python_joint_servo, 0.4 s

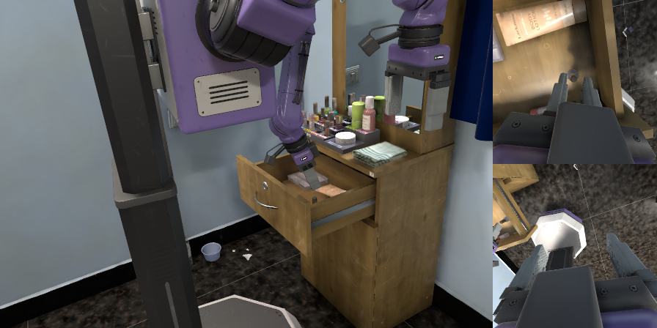R joints 154 47 26 135 -46 -70 77, 366 -214 919, 0 0 -100, 0 -100 0, 94. L joints 100 1 16 119 6 46 -43, 348 139 625, 33 -8 -94, -23 -97 0, 24. Torso joints 698. Base. Camera -116 -764 1159, 26 87 -41, 94 -33 -9
right.servo_j([2.683, 0.815, 0.455, 2.352, -0.806, -1.213, 1.342])
right.gripper.move(0.094)
left.servo_j([1.740, 0.021, 0.282, 2.071, 0.099, 0.808, -0.743])
left.gripper.move(0.024)
torso.move(0.698)
base.move(0.000, 0.000, 0.000)

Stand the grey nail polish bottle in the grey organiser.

right.servo_j([2.682, 0.814, 0.455, 2.351, -0.806, -1.213, 1.342])
left.servo_j([1.647, 0.012, 0.271, 1.979, 0.074, 0.806, -0.736])
